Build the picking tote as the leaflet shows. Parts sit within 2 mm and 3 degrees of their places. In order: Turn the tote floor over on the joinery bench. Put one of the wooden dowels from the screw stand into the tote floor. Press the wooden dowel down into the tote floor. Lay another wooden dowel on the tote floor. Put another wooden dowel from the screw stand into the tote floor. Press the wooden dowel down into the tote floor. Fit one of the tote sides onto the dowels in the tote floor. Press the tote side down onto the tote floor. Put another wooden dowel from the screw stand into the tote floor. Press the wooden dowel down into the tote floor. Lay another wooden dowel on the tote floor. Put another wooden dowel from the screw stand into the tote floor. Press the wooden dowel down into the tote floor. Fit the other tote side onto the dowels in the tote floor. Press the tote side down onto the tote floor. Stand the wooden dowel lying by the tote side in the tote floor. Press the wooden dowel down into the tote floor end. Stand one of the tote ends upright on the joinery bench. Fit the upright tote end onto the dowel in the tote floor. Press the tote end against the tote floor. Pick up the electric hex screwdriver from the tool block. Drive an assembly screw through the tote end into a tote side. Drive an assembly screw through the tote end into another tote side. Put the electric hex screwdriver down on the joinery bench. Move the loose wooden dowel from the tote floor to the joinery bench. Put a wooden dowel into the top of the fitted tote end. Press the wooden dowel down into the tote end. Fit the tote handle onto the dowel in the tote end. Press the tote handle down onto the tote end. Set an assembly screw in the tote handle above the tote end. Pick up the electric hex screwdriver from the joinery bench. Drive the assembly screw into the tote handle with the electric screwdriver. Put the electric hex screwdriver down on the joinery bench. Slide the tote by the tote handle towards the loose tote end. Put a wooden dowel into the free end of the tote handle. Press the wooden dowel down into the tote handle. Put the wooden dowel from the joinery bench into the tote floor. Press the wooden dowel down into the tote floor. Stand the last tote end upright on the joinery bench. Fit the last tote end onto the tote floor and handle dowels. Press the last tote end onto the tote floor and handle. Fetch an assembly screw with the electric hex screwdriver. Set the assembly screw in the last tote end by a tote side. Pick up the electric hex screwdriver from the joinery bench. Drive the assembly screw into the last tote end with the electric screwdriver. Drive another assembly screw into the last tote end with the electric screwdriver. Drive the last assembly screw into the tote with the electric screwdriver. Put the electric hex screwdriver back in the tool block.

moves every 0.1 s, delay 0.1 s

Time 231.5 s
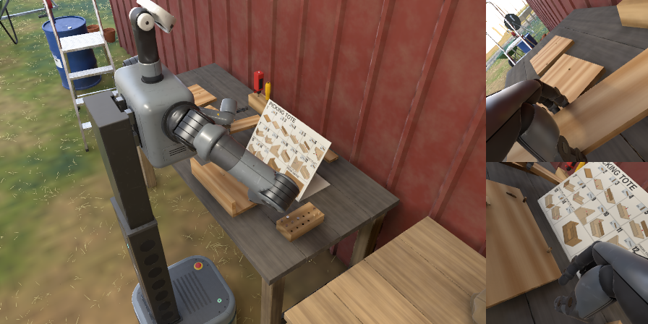C541 R521796538500600503532498595007t517530624i525563625m506544575r487540567e525697441 L471798656501600500548500412068t516495624i527410625m506410625r484410621e401727609

L462493495e462491499
L465494496e465489500
L480496497
L494499498
hold
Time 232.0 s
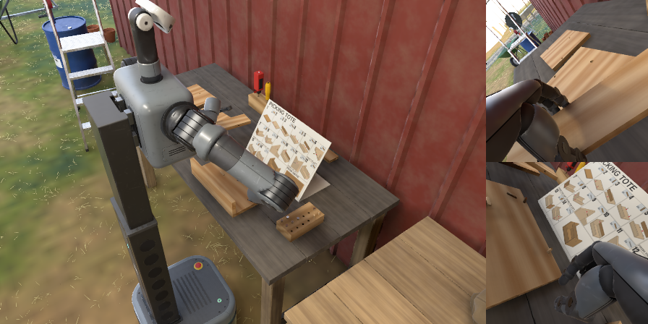C541 R521796538500600503532497595007t517530624i525563625m506544575r487540567e525697441 L454796654501600500548499412068t516495624i527410625m506410625r484410621e382723608

hold
B499500502
B495500511
B488500528
L497498500 B480499547
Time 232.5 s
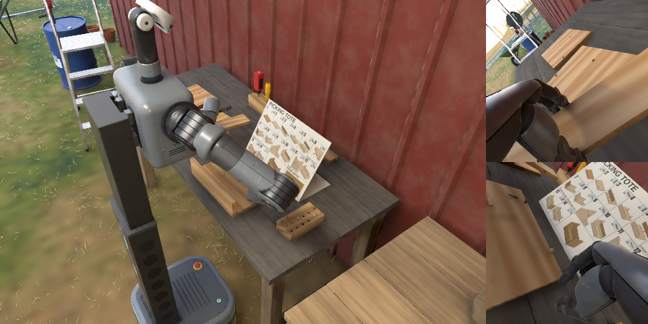C541 R520796538500600502531498595007t517530624i525563625m506544575r487540567e525697441 L452796654500600500549500413068t516495624i527410625m506410625r484410621e381724607

R497498500 L495498500 B474498561
B471498565
B473498560
B479499548
B487499531
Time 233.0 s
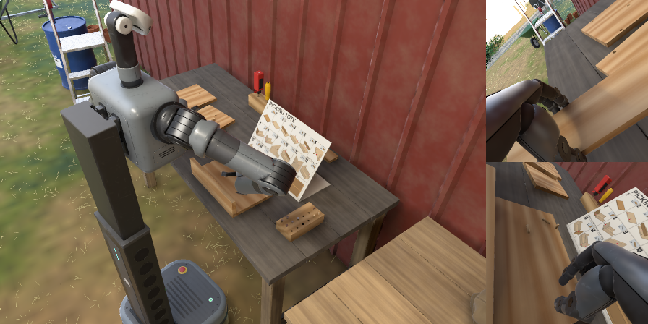C541 R499795550500600503510497599007t517530624i525563625m506544575r487540567e526697455 L408796649501600500566499425068t516495624i527410625m506410625r484410621e352723590

hold
R503502500 L505500501
R502501500 L503500501
hold
hold
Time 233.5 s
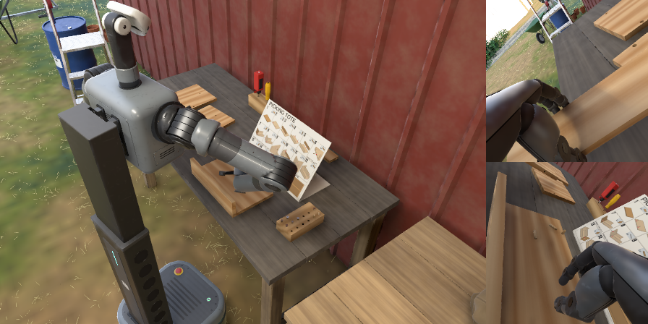C541 R497796552500600502507498600007t517530624i525563625m506544575r487540567e526697459 L403796647501600500569500427068t516495624i527410625m506410625r484410621e345724584

hold
hold
hold
hold
Rt500498500i500504501m500500502
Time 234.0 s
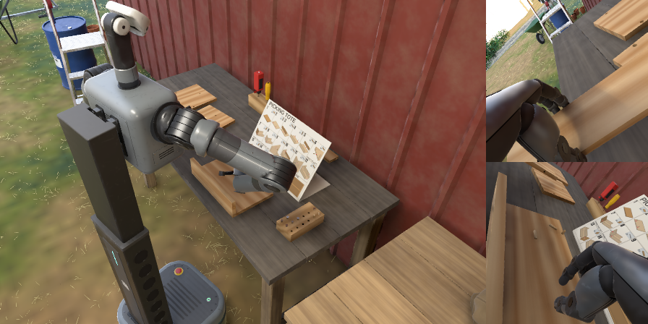C541 R497796552500600503507497600007t517530624i525563625m506544575r487540567e526697459 L403796647501600500569500427068t516495624i527410625m506410625r484410621e345723584

Rt500487502i501516503m500502516r500499508
Rt500472501i503530501m500515535r500506532
Rt500464499i503535498m500546545r498536552 Lt508443483r500510500
Rt500470496i503526495m500558531r495564543
Ri501514497m500542513r495558520
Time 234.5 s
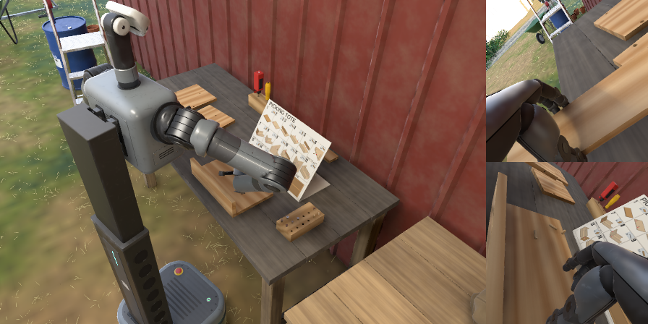C541 R497796552500600503507497600070t517499625i528598626m506572620r486558613e526697459 L403796647501600500569500427068t518495624i527410625m506410625r484411621e345723584

Rm500523501r498527502
Rr499512498
Lt504443482r500509500
hold
hold
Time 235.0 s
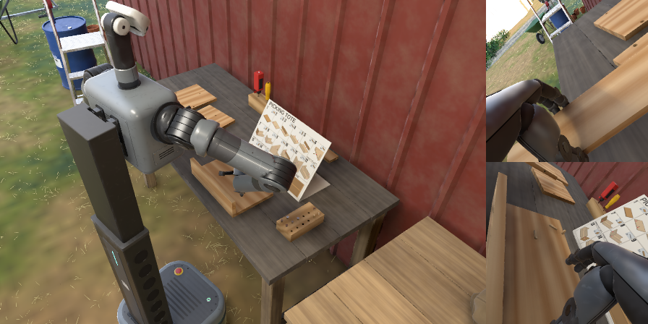C541 R497796552500600503507497600096t517487622i529606623m506606625r482607621e526697459 L403796647501600500569500427068t519495624i527410625m506411625r484411621e345723584

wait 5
Lt503443483i498533495r500509500
hold
hold
hold
hold
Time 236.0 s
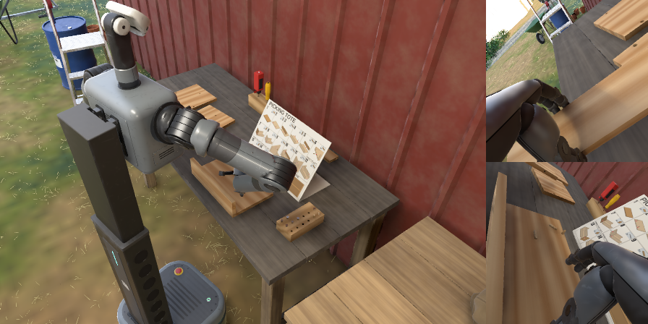C541 R497796552500600503507497600096t517487622i529606623m506606625r482607621e526697459 L403796647501600500569500427068t516495624i527411625m506410625r484410621e345723584

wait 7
R506480509498507502500t500505501i500496501r500499500 L513493490506506499500
R513460517496514503500t500513502i499489502m500494500r501493500 L526487481512511499500
R516453519495516504500t500518502i499485501m500489500r501488500 L531485478514513499500
R515454519495516504500t500515501i499488500m500489500r501489500 L531485478514513499500e502502499
R515454519495516504500t500512500i499490500m500489500r501489500e510470516 L531485478514513499500e503501501
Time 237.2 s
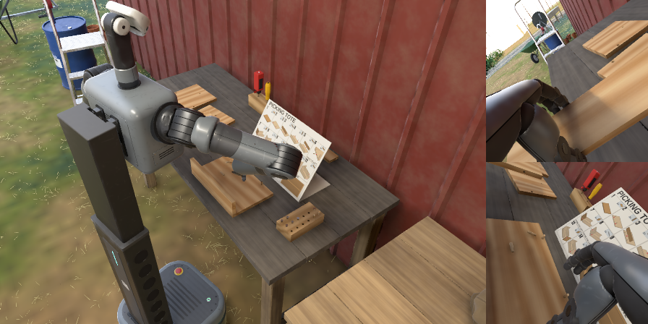C541 R502780558495600497526504597077t517502624i528592625m506598625r483598621e530688463 L413791640502599516557512418068t516495624i527411625m506410625r484410621e345724582

R515454519495516504500t500512500i499489500m500489500r501489500e508471516 L530485479514513499500
R514454519495516504500t500507500i499489500m500488500r501489500e506473517 L529486479514513499500
R514454519495517504500t500505500i500496500m500488500r501489500e505473517 L529486478513513499500
R514454519495516504500i500497500m500495500r500495500 L530486478513513499500
R515454519495516504500t500498500i500499500m500500499r500496500 L530486479514513499500
